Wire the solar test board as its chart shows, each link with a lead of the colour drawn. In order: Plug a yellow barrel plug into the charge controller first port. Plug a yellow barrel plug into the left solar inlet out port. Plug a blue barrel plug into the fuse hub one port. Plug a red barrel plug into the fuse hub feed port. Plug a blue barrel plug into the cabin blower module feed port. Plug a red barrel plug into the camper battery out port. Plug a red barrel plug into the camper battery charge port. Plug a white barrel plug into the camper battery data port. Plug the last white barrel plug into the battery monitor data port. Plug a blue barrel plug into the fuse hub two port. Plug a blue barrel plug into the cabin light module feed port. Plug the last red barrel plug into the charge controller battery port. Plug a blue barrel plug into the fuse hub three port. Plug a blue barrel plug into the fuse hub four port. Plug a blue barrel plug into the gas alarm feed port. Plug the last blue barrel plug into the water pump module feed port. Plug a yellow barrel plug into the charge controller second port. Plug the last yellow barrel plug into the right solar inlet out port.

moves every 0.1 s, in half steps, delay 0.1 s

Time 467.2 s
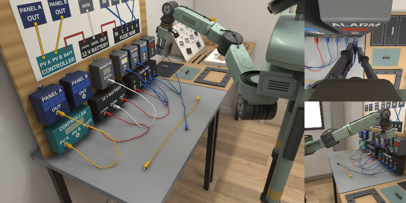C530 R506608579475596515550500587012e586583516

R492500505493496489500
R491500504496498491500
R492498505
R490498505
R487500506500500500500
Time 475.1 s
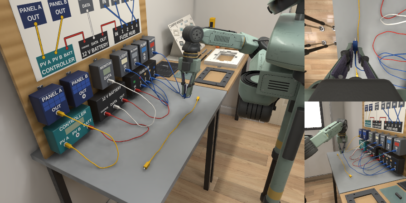C530 R532623480489597480413500550012e624590510

R500424570500558500500e521446468
R496442577500558500500e514454473
R489466584499556502500e508464479
R485482591501558503500e496486495
R482494596502558501500e486502508
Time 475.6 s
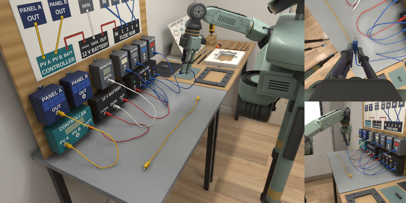C530 R532603498480597488452501587012e629577503

R482500596502558501500e480500509
R480500595502558501500e474508517
R478500599502558501500e469504516
R469504598502554501500e461494514
R456504597504552500500e443504524
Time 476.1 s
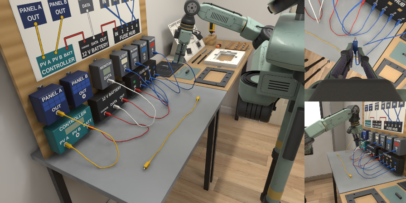C530 R527601527476597501509501600012e622577506

R442510584504540500500
R429518572502530501500
R424518560502520501500
R423518550503514499500e420500513
R425518546504510500500e422500509
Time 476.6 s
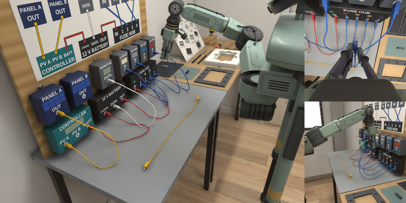C530 R511604548477597509542501591012e603578512

R429518541503510502500e426504507
R446516531502508501500
R464510521502504501500
R479506511
hold
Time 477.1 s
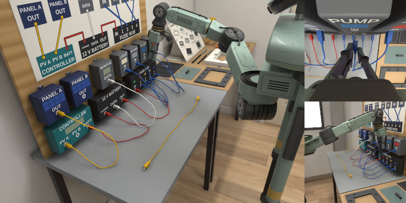C530 R496607558478597512550500587012e586579514

hold
hold
hold
R495500501
R488500504
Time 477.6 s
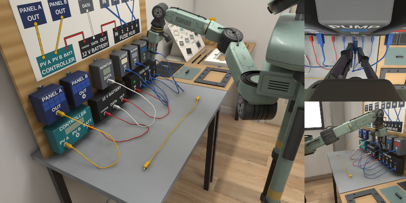C530 R495608559478597512549500587012e585579514

R485502505
R484502507
R486500508
R486500508
R485500510
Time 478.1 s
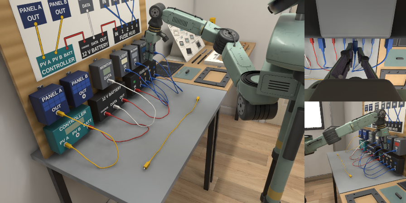C530 R492608560479597512549500587012e580580514

R483502509
R485502510
R492502505
R497502501
R504500498
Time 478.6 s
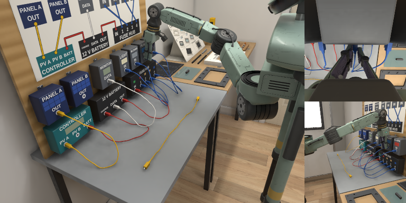C530 R491608561479597512549500587012e578580514

R504500498
R504500498
hold
hold
R500500500500500500500
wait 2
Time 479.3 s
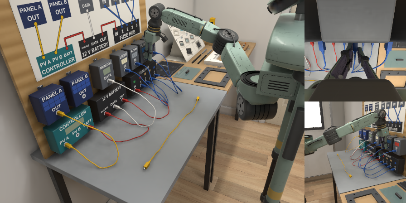C530 R491608561477597513549500587012e580580514

hold
R500500500500500500512
hold
hold
hold
hold
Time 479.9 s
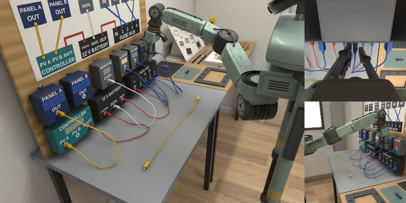C530 R491608561477597513549500587023e580580514

hold
R508494495
R522484487498500499500
R539474477498498499500
R551468465500496500500
